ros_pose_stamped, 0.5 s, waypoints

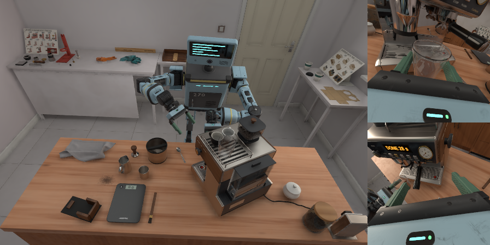R 660 -148 296, 52 65 -56, 78 -63 0, 110. L 593 38 131, 99 8 -14, 8 -100 0, 72. Base. Camera 1509 -165 1075, -75 0 -66, -3 100 3
right_pose: {position: {x: 0.6599, y: -0.1476, z: 0.2956}, orientation: {x: -0.795, y: -0.383, z: -0.426, w: 0.202}}
right_gripper: {position: 0.1100}
left_pose: {position: {x: 0.5931, y: 0.0380, z: 0.1309}, orientation: {x: -0.754, y: -0.029, z: -0.655, w: 0.025}}
left_gripper: {position: 0.0725}
base: {forward: 0.0000, left: 0.0000, turn_left: 0.000}

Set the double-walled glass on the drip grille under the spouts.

right_pose: {position: {x: 0.6600, y: -0.1490, z: 0.2955}, orientation: {x: -0.795, y: -0.382, z: -0.426, w: 0.202}}
left_pose: {position: {x: 0.5908, y: 0.0213, z: 0.1310}, orientation: {x: -0.752, y: -0.029, z: -0.658, w: 0.026}}
left_gripper: {position: 0.0625}
base: {forward: 0.0001, left: -0.0001, turn_left: 0.000}
